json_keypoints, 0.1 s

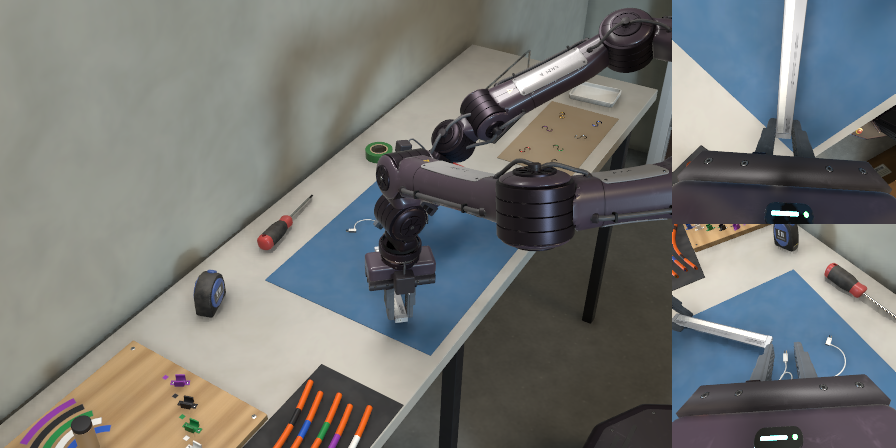R 656 195 53, 32 64 -70, 89 -45 0, 28. L 522 361 35, 1 -1 -100, -73 -68 0, 21. Camera -34 1266 1038, 48 -63 -61, -82 -58 -4
{"right": {"points": [617.4, 118.5, 136.2, 635.0, 206.2, 52.7, 677.8, 184.5, 52.6]}, "left": {"points": [521.6, 361.7, 155.3, 507.4, 346.9, 35.3, 537.5, 375.1, 35.4]}}

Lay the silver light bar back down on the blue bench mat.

{"right": {"points": [617.5, 118.2, 135.6, 635.1, 206.0, 52.2, 677.9, 184.3, 52.2]}, "left": {"points": [507.7, 322.5, 153.3, 503.8, 313.2, 33.3, 513.4, 330.8, 33.3]}}
